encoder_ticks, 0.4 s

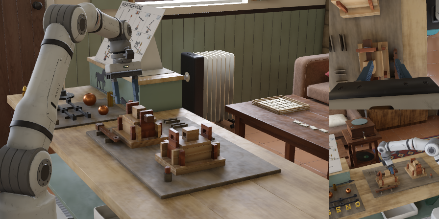R joints -45 33 74 -10 82 137, 499 382 163, 1 -24 -97, -100 0 -1, 56. Torso joints 330. Camera -200 -1223 646, 44 85 -29, 89 -46 0
1538,2428,2887,1934,2987,3606,56,330

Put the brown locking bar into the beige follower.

1464,2506,2768,1970,3020,3667,56,330
